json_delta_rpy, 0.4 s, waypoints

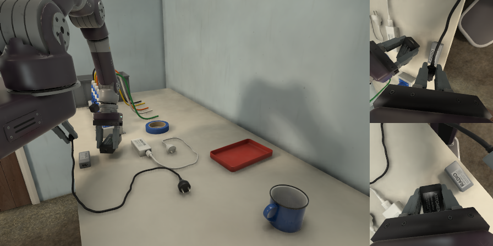R 369 -134 57, -40 -3 -91, -8 100 1, 50. L 317 -29 111, 30 -30 -91, -50 76 -41, 21. Camera -364 -538 465, 91 14 -38, 15 -99 -1

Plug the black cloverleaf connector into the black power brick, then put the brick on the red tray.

{"right": {"position": {"x": 3.8, "y": -17.6, "z": 25.6}, "rotation": {"roll": 3.9, "pitch": -6.9, "yaw": 11.2}, "grip": 0.42}, "left": {"position": {"x": -0.9, "y": -5.1, "z": 2.2}, "rotation": {"roll": -1.7, "pitch": -0.5, "yaw": -0.2}, "grip": 0.00}}
